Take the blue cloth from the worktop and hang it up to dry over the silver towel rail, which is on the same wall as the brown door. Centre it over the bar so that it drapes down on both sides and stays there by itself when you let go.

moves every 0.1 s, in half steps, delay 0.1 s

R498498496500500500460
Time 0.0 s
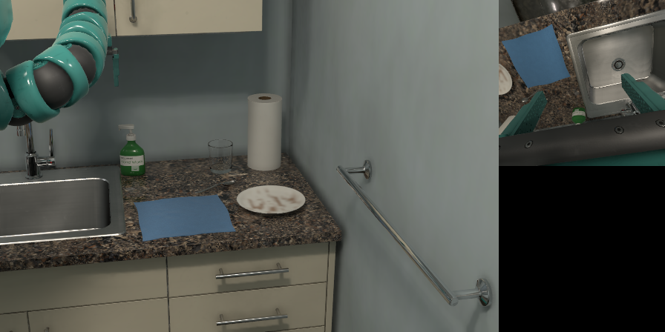C521 R402624705500600500402500482110e412566652

R503498502503498505460
R509498512507494513460
R517498521512488520460
R523500526516484525475
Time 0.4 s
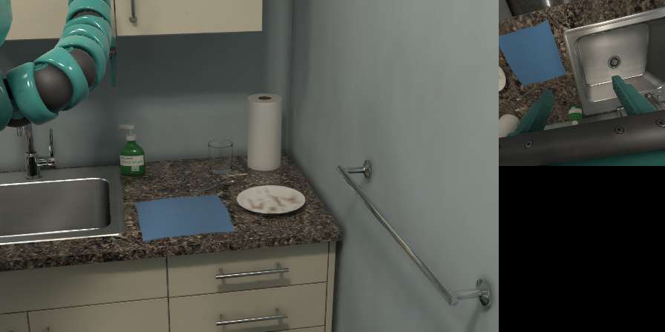C521 R404623708491600505403492477070e417568652

R526506525517482526500
R527508527517480526500
R526510525519480525500
R529512525523480523500
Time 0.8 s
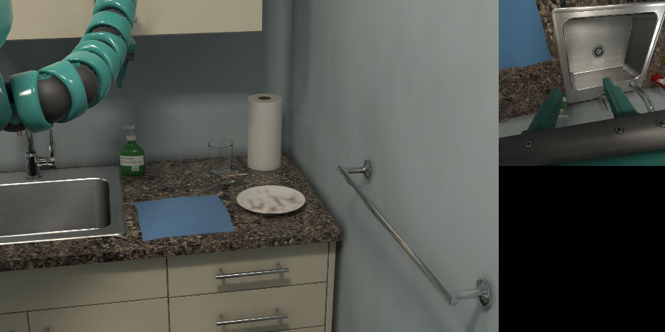C521 R411625714471595514410478462060e428577652

R531518522525478520500
R534524514526478515500
R531534509527478511500e541532477
R531542506529478508500
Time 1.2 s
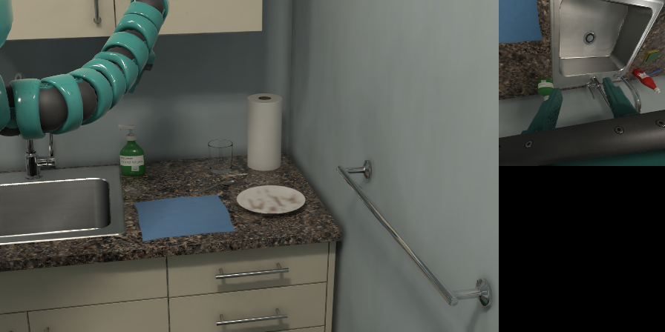C521 R418631719456586524421476443060e437587650

R530548501530478501500
R527560501529478492500
R524568499526480483500
R519572495521482476500e480558480
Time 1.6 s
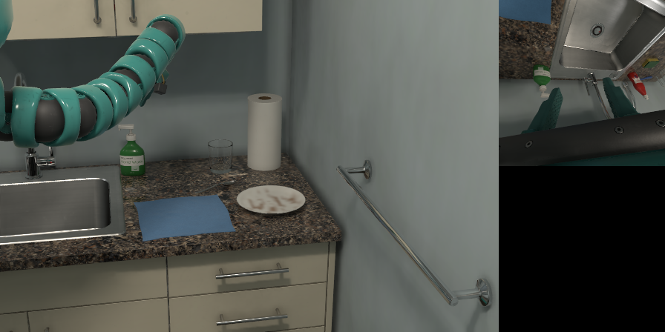C521 R424644720455582534432493427060e438602645

R515568497517484472500e478536483
R514568498512484469500e473528489
R511564499507484465500e459534501
R508560499504484465500e447542506
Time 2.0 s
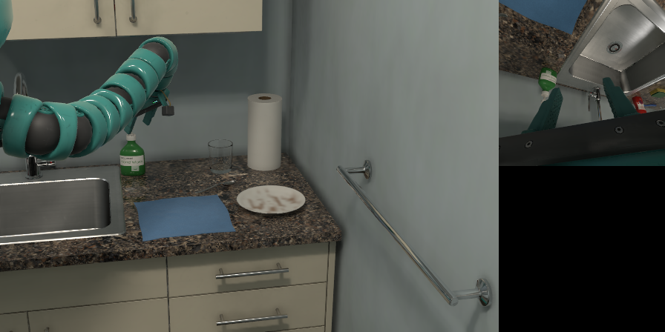C521 R428659720469587538442514419060e431610643

R506556499500486464500e437540512
R504552498498488463500e435536518
R504548498496488463500e431536522
R504544495494488465500e427538521
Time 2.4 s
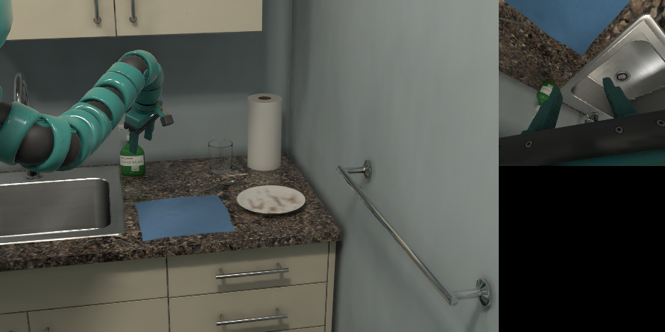C521 R429671720488593535456527414060e417618646

R502542494493488464500e425536520
R499538494491488463500e421536522
R498534493490488464500e421540527
R497534490490490464500e419546525
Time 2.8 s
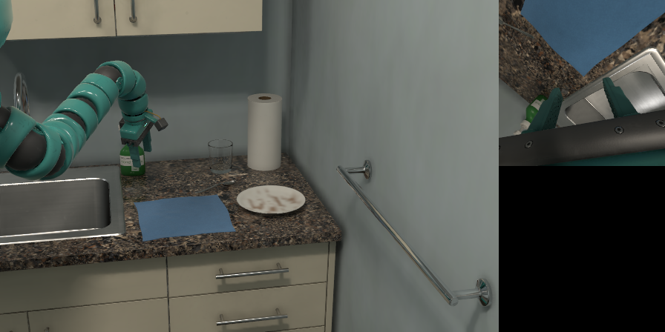C521 R430680719509595529472530409060e401626650

R500534490490490464500e424550519
R497530490488488463500e432544512
R497526490488490463500
R496528489487490464500
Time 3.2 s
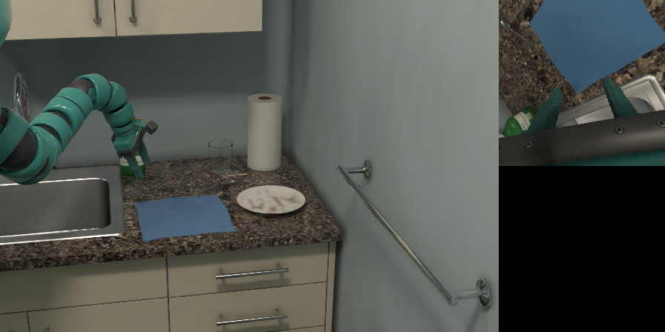C521 R430687717532592523487528405060e386635653

R495526491487490464500
R495522491490488464500
R496522489489488466500
R496520489489490466500
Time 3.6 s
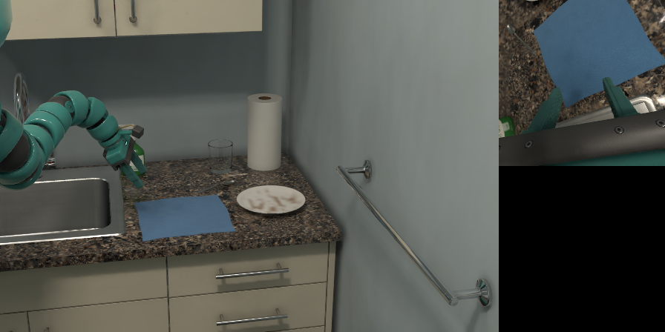C521 R429693715552583519502521402060e375643652

R496520489487490464500
R494522488487490464500
R494522488488488467500
R493520489489488469500
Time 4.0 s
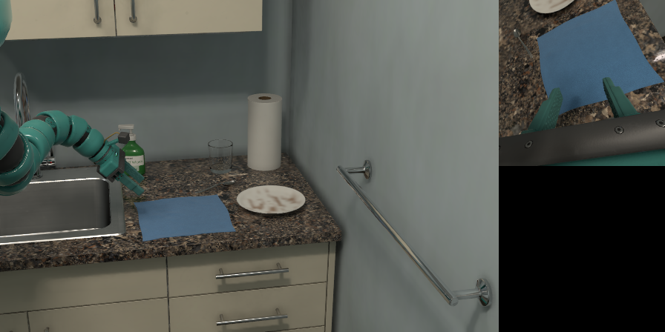C521 R429698714570570516514509401060e367652649

R495516491489490471500
R496510492493492477500
R499504494496496486500
hold
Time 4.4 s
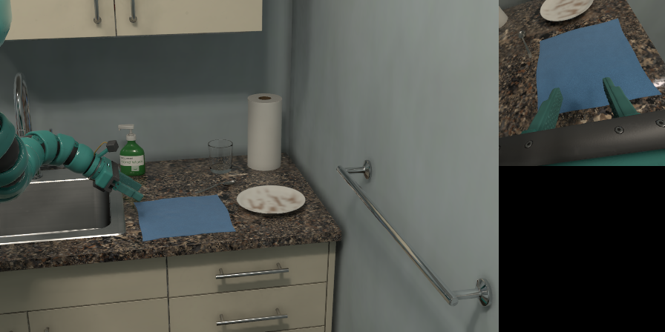C521 R428701712580558517521500402060e364659647

hold
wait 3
R498496496
R497496495
hold
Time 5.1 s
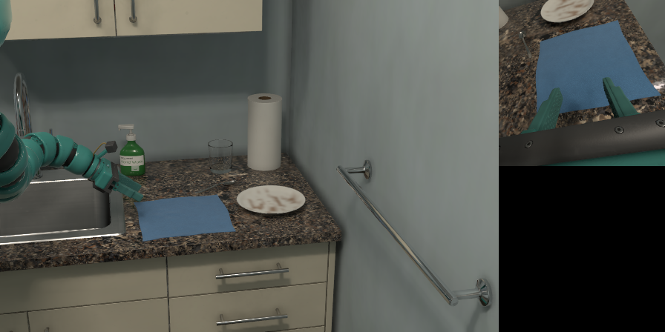C521 R428701712580558517521500402060e363659647

hold
hold
R510514497
R520534498501498498500
R522550497
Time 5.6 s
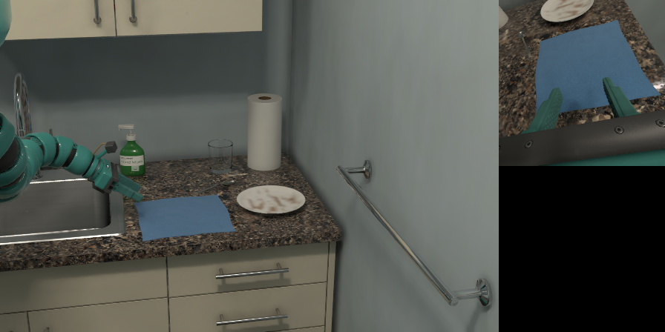C521 R429703712580558517521500402060e366660647

R517556498500496500500
R508552499
R502544497
R497536498
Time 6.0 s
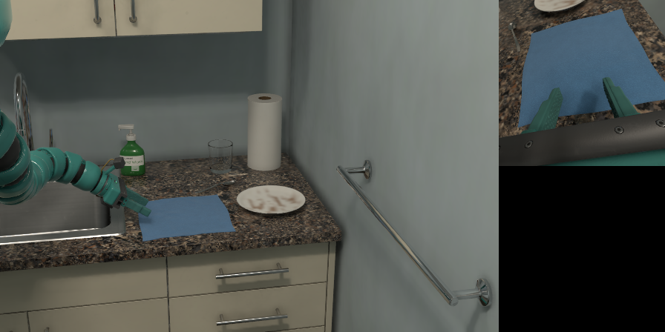C521 R433715712580557518522500403060e370664648

R498524496
R500510497
hold
hold
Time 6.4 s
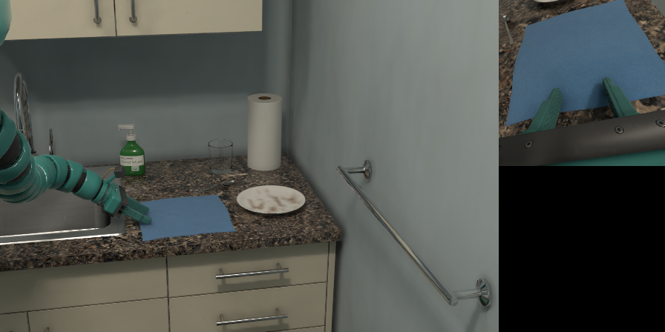C521 R433718712580557518522500403060e371665648

R497502498499500502490
R497500498499500502490
R497500498499500502490
hold
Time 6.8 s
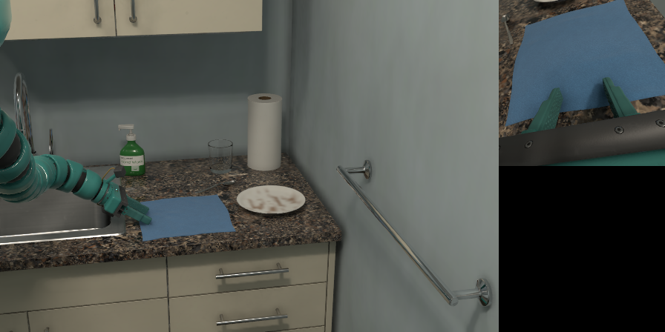C521 R433718712580557518522500402050e371664648

R498500496500500500490
R498500496500498500490
R497500498500498500490
hold
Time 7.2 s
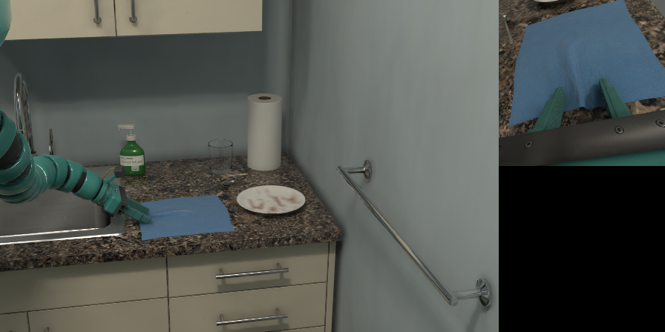C521 R433718712580557519523500403040e371665648

R498500499499500502490
R498500499499500502490
R497500498500500500490
R497500498502500501490
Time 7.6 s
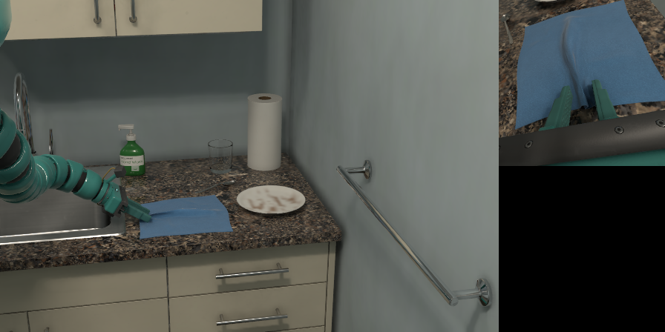C521 R433718712580557518522500403031e371665648

R497500498502500501490
hold
R498500499500500500490
R497500500499500502490
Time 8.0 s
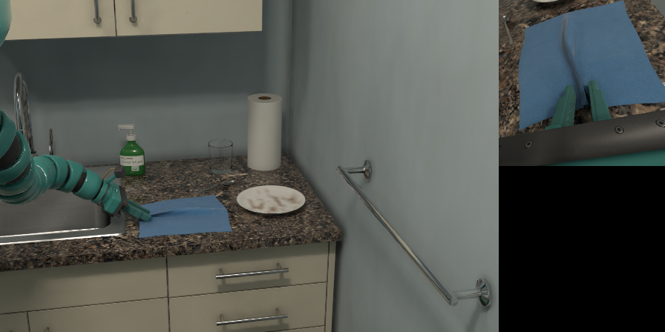C521 R433718712580557518522500402021e371665648

R496500499499500502490
R497500498500498500490
R497500498500498500492
R497500498500500500495
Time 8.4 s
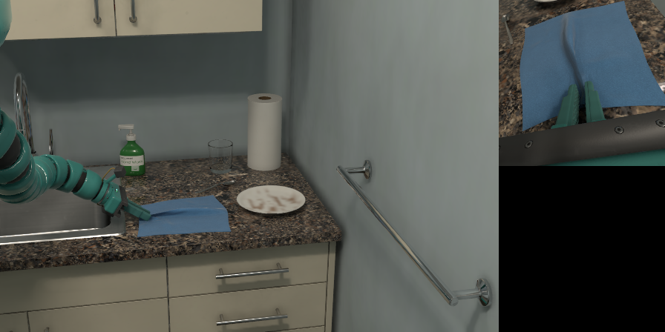C521 R433718712580557519523500403011e371665648

R498500499500500500495
hold
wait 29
R497498498
R500480500
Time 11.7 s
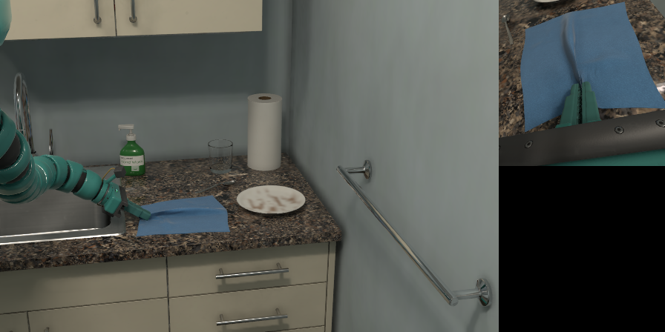C521 R433718712580557518522500403004e371665648

R504458501502502501500
R510430500504504501500
R516410500504504498500
R520398500504504498500
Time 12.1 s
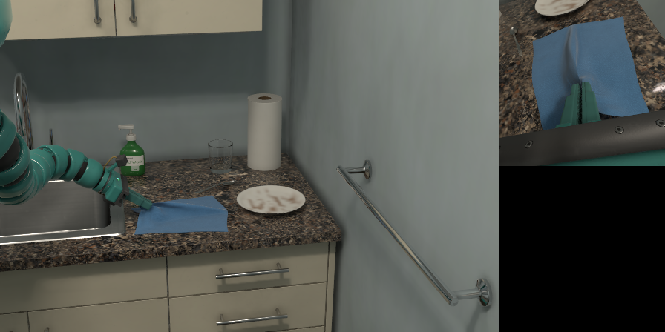C521 R435705713580557518521502402004e369661647

R526390500506506499500e503450512
R535388497506506499500
R540392491506506499500
R546396483507506498500
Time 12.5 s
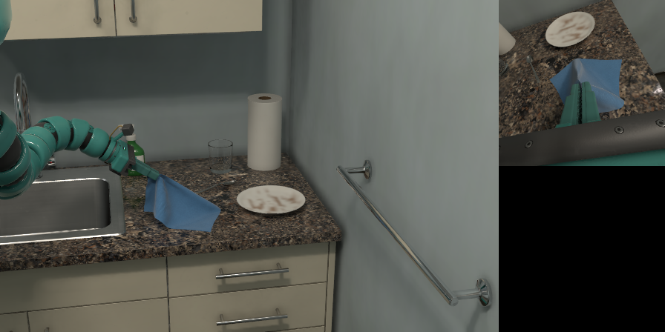C521 R442683713580557518517506402004e370652649

R550398476505506497500
R554402471505508497500
R553406468506508499500
R557406466506506499500
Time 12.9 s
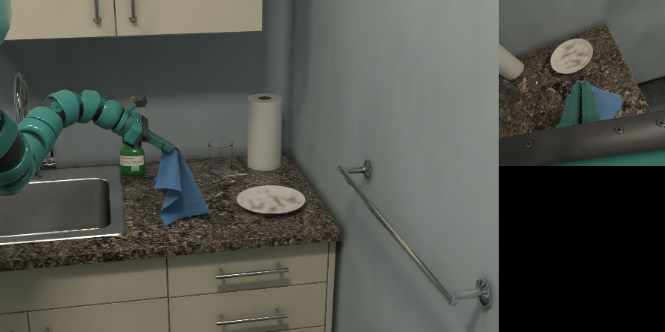C521 R454662707582555516512511401004e374643651

R560410463507506498500
R562412457507508498500
R563414453507508498500
R565420447507506498500
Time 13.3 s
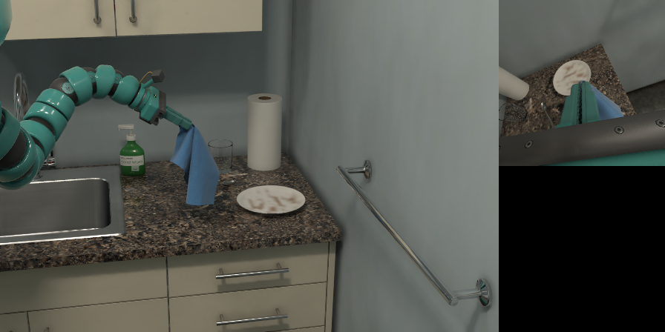C521 R468644699583554515508515401004e381635653

R565426440507506498500e541456497
R562432434506508499500
R563438430506508499500
R564440426506506499500
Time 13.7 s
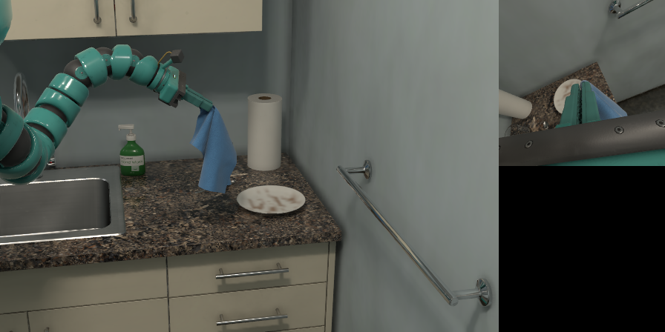C521 R482629686584553514503520402004e390626651

R563442423506506499500
R563444423506506499500
R565444421507506498500
R566446422507506498500
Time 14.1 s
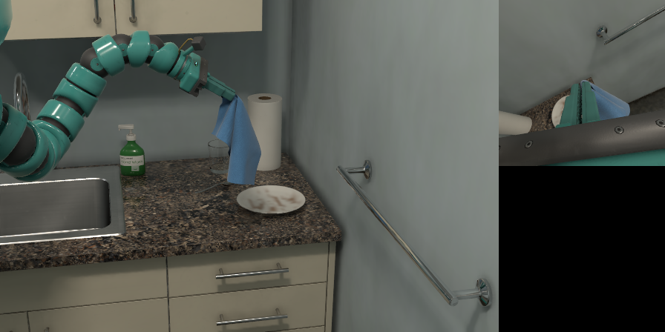C521 R496618670584552513500524403004e402620648

R566450422506506499500
R566454420506506499500
R567456418506506499500
R568456416507506498500
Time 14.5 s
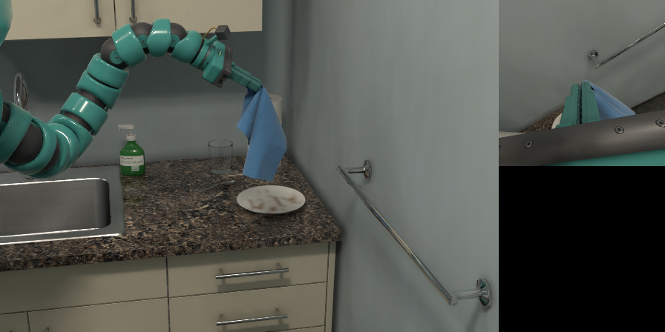C521 R511608653585552511495528404004e417614642

R568456416507506498500
R568460416506506499500e571466446
R568464416506506499500e569466442
R564468418506504499500
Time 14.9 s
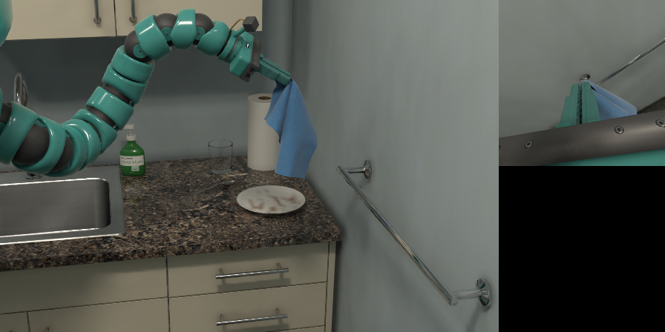C521 R526600636586551509491532406004e433607632

R558472423506504499500
R547478437504504498500
R534484453
R515492474503500500500
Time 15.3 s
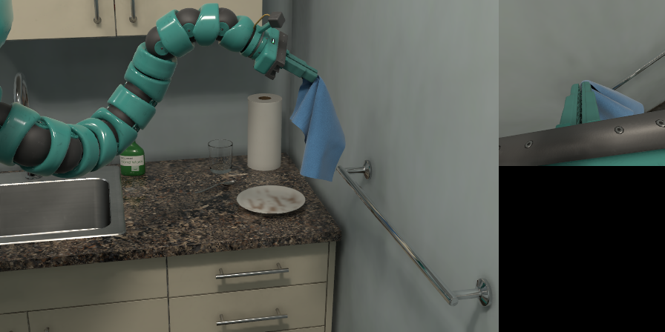C521 R538596623586550508489535407004e445604621

hold
hold
hold
R498498499
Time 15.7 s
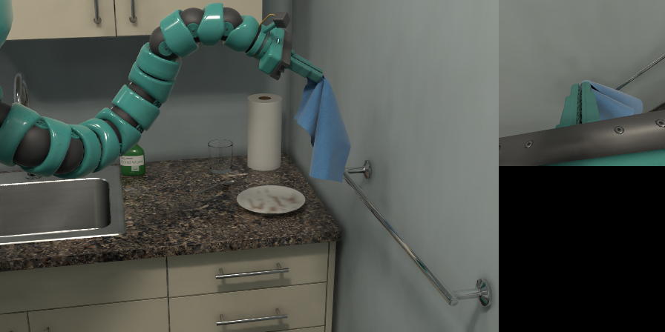C521 R538595622586550509489535407004e446604620

hold
hold
hold
R497498498
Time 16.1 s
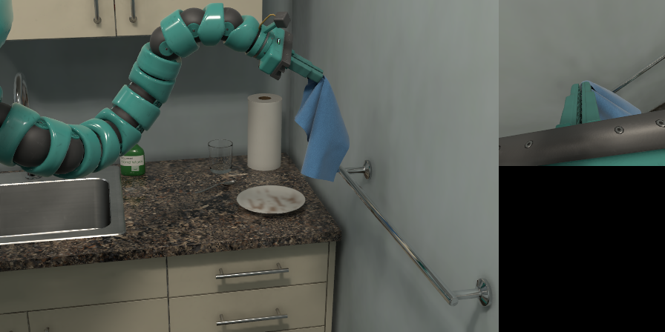C521 R538595622586550509489535407004e446604620

hold
hold
hold
hold
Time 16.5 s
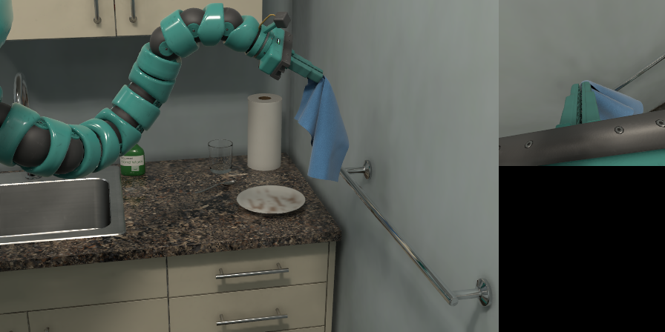C521 R538595622586550509489535407004e446604620

hold
hold
hold
hold
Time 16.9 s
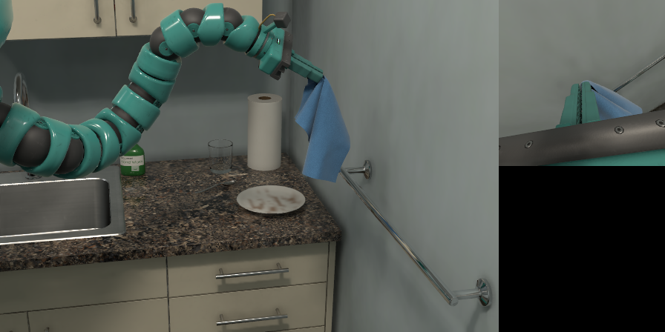C521 R538595622586550509489535407004e446604620

hold
hold
hold
hold
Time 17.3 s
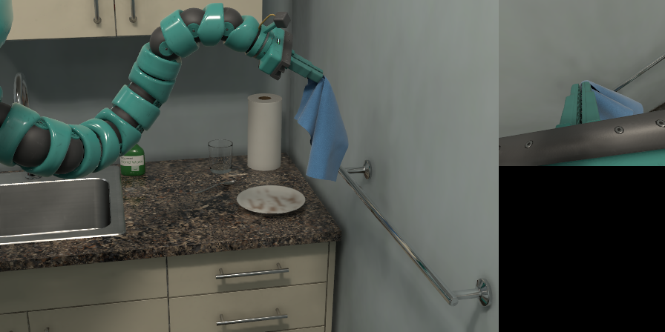C521 R538595622586550509489535407004e446604620

hold
hold
hold
R510498480
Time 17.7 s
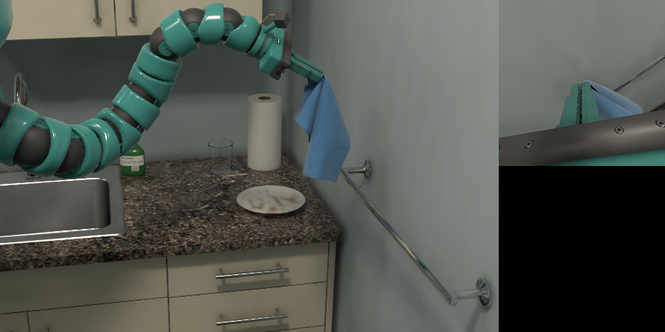C521 R538595622586550509489535407004e446604620

R527498460
R543498439
R554498428500500500500
R561498423
